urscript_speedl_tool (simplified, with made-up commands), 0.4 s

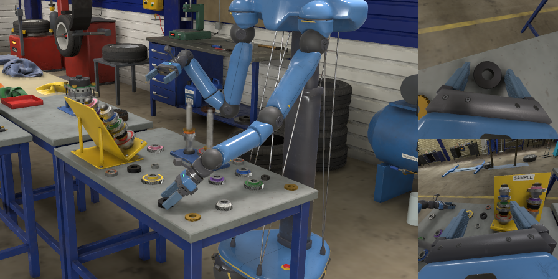R -229 471 2423, -54 31 -78, -82 0 57, 94. L -146 795 1815, -74 67 -11, -15 0 99, 78. Base. Camera 815, 0 30 95, 100 -1 0

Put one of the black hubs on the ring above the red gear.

right: speedl(in_tool([0.000, 0.000, 0.000, 0.00, 0.00, 0.00]), a=5)
right: rq_move(0)
left: speedl(in_tool([0.000, 0.000, 0.000, -0.01, 0.00, 0.01]), a=5)
left: rq_move(152)
set_base([0.000, 0.000, 0.000])
